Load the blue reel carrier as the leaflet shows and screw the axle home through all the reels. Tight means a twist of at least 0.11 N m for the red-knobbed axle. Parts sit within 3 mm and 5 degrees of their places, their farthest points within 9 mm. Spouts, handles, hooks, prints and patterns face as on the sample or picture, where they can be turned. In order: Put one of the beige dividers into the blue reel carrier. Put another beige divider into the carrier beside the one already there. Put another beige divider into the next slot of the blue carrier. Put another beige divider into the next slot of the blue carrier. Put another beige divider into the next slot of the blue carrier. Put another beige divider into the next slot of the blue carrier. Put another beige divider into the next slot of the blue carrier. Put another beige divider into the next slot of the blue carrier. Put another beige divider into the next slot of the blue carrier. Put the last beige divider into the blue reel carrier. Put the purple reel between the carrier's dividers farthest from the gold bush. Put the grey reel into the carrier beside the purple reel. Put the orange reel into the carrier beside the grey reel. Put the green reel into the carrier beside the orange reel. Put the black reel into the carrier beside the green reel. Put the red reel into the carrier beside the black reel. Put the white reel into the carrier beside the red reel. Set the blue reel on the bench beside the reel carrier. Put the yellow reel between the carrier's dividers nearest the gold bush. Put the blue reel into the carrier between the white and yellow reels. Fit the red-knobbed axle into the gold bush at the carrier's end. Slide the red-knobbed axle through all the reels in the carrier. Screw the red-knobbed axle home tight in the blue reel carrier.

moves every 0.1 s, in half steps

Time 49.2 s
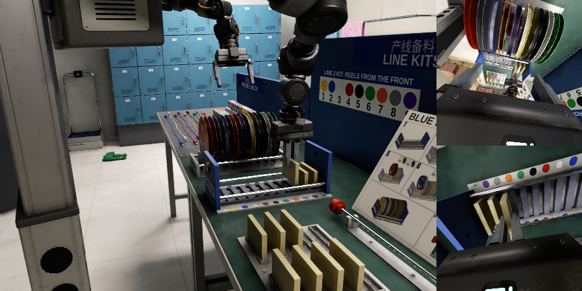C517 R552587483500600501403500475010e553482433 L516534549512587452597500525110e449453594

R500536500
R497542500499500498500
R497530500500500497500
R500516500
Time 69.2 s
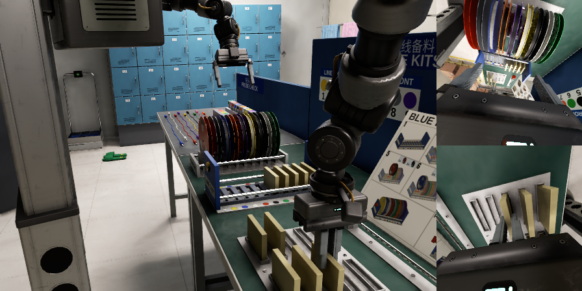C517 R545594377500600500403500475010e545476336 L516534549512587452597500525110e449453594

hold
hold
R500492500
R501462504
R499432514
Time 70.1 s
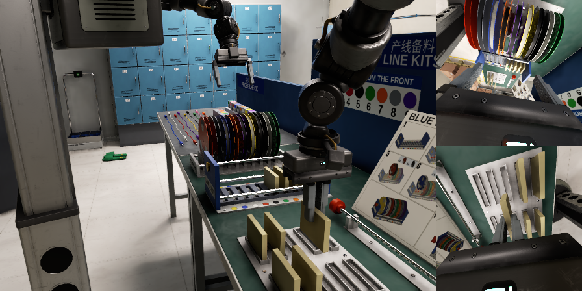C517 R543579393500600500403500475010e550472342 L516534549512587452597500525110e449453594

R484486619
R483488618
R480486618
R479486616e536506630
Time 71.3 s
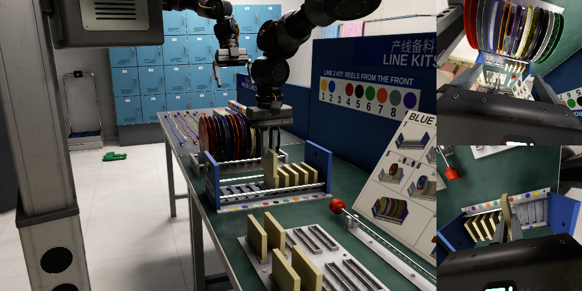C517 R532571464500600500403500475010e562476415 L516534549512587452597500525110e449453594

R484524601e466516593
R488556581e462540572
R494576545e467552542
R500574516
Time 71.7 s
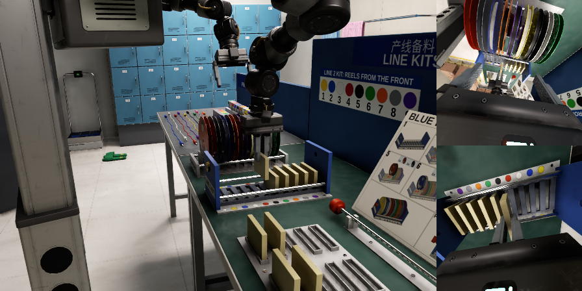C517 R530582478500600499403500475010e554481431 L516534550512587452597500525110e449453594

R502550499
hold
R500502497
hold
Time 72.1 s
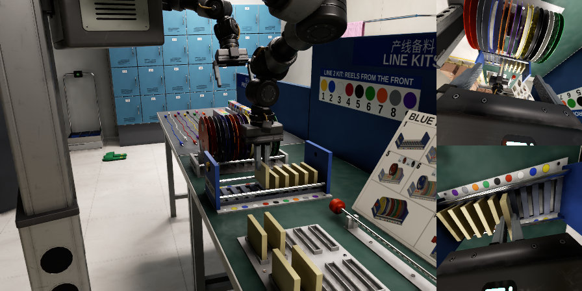C517 R530586478500600500403500475010e553486431 L516534549512587452597500525110e449453594

hold
R500518500
R499536498
R499542498
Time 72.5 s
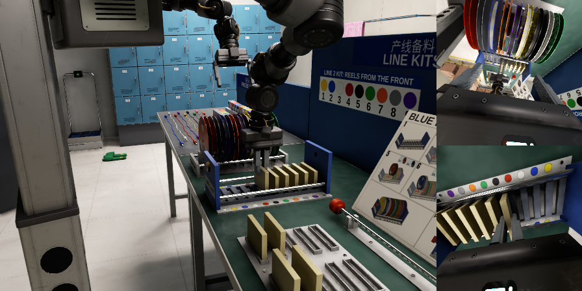C517 R529591478500600500403500475010e552488431 L516534549512587452597500525110e449453594

R502530499
R500516500
hold
hold
hold
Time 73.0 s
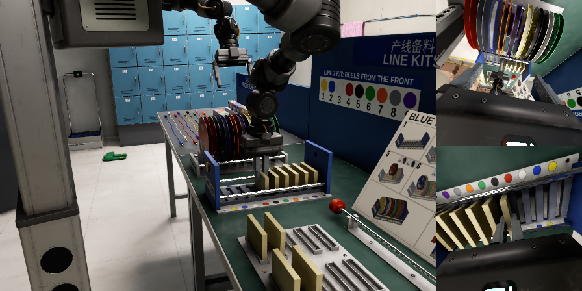C517 R530594478500600500403500475010e550491431 L516534549512587452597500525110e449453594

R500500497500500500512
hold
R500500500
hold
hold
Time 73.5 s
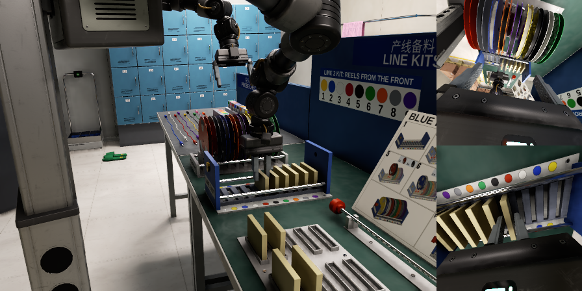C517 R530594478500600500403500475022e550491431 L516534549512587452597500525110e449453594

hold
R503490482
R509474452
R513464423e540470433
R513462404e543466415
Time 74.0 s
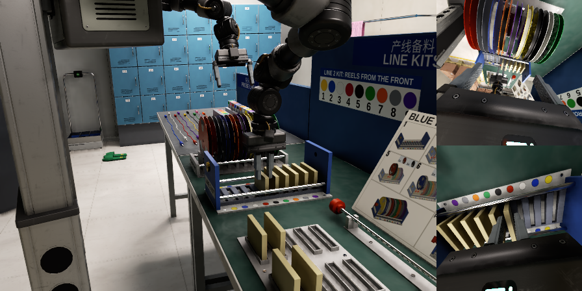C517 R531591472500600500403500475022e555488424 L516534550512587451597500525110e449453594

R505468393507500502500e541474391
R499476392517500504500
R491486392522500507503
R488492389522500507500
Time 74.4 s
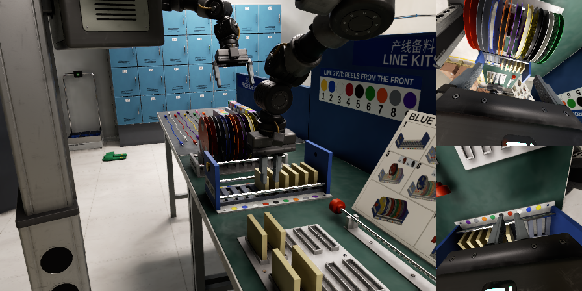C517 R531585449498600509403500475022e562484397 L516534549512587452597500525110e449453594

R485496391521500506500
R485496391521500506500
R484498392522500507500e454486321
R485498394525500507500
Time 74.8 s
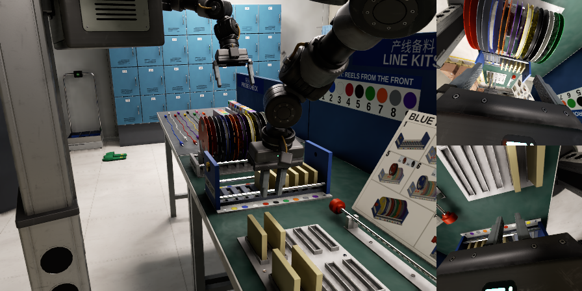C517 R529584427494597524403500475025e557484361 L516534549512587452597500525110e449453594

R490502403522500504500
R495508415
R497510439
R499506472
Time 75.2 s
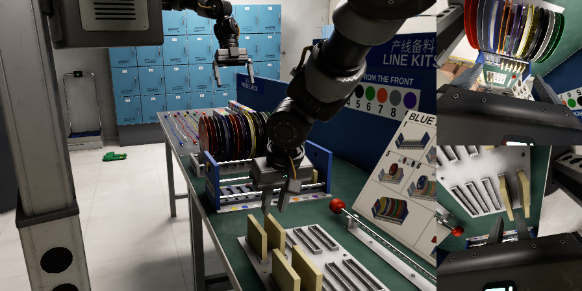C517 R527585409492594533403500475025e546480339 L516534549512587452597500525110e449453594

hold
hold
hold
R500520500
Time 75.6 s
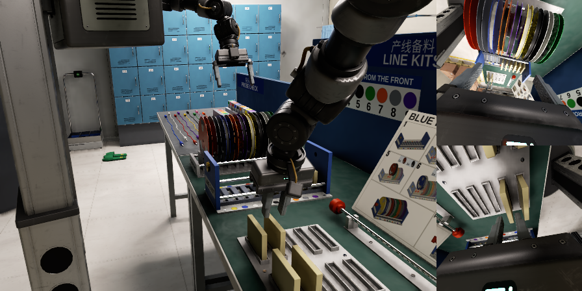C517 R527585409492594533403500475025e545480338 L516534549512587452597500525110e449453594

R500540500
R500544500
R501532502
R501518502
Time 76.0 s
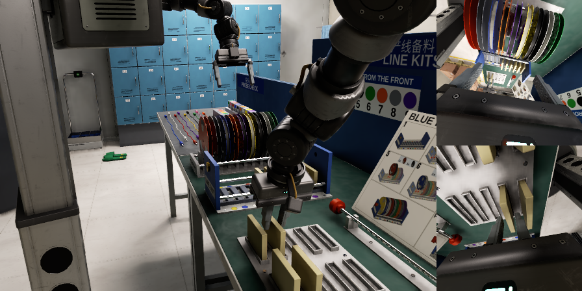C517 R527593409492594533403500475025e545485340 L516534549512587452597500525110e449453594

hold
hold
R499500498500500500475
hold
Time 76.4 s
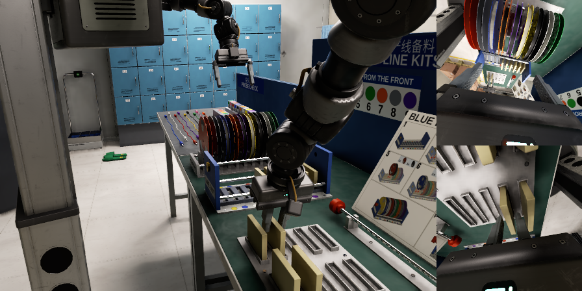C517 R527594409492594533403500475025e545485340 L516534549512587452597500525110e449453594

hold
hold
hold
hold
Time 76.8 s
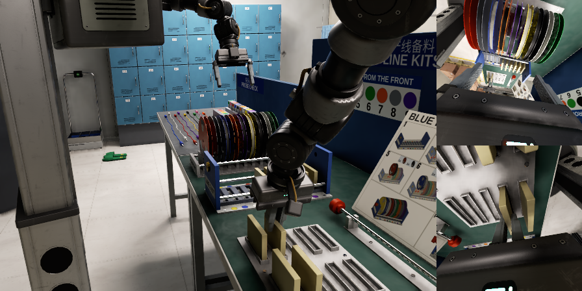C517 R527594409492594533403500475010e545485340 L516534549512587452597500525110e449453594

R500494500
R500464500
R501432507e505458485
R499416530e516456497
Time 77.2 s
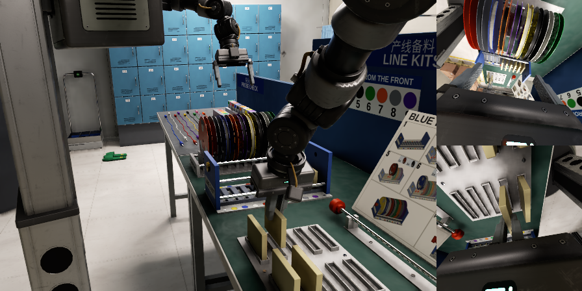C517 R528585409492594533403500476010e545481338 L516534549512587452597500525110e449453594

R495420555e531468526
R493442583
R493466602
R493484612
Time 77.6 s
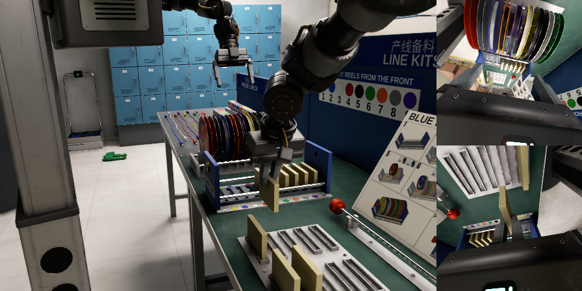C517 R526575426492594533403500475010e553479349 L516534549512587452597500525110e449453594

R493488612
R492488613e543508629
R490488611
R492488610
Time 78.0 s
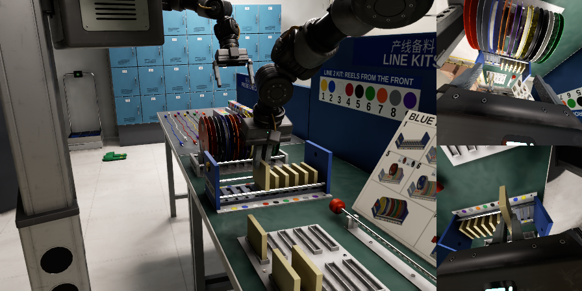C517 R524573449491594533403500475010e561481374 L516534549512587452597500525110e449453594

R492488610
R492490610
R492498607e499500615
R492526592e489518594
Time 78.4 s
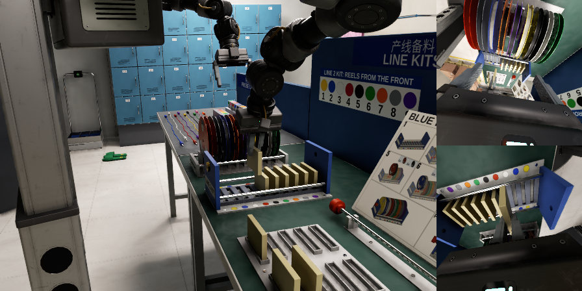C517 R523572471491594533403500475010e563482398 L516534549512587452597500525110e449453594

R495558571e480542565
R496576538e476556531
R499570511e480548507
R500546497e489530494
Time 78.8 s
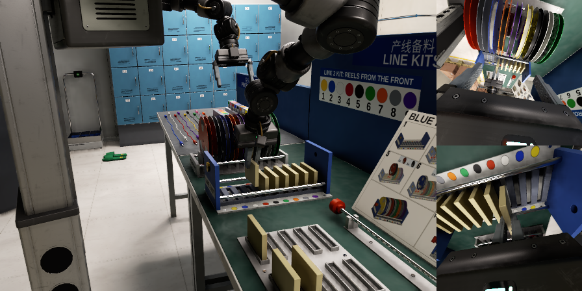C517 R522585478491594533403500475010e558490408 L516534549512587452597500525110e449453594

Re496512495
R500502497
hold
hold
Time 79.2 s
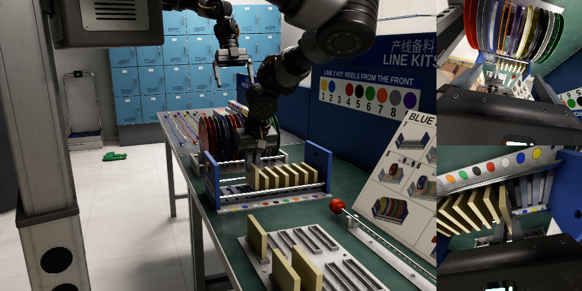C517 R522586478492594533403500475010e558492407 L516534549512587452597500525110e449453594

R500518497
R500536497
R497540497
R500530500
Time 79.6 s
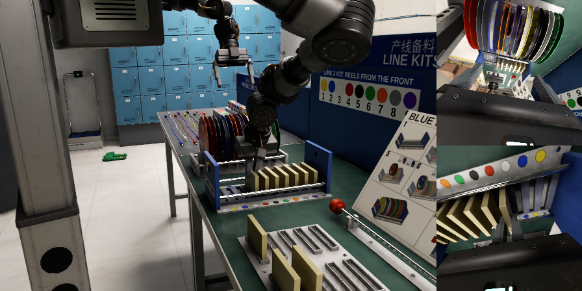C517 R522592477492594533403500475010e556496407 L516534549512587452597500525110e449453594

R502518499
R500508497
hold
hold
R500500497500500500512
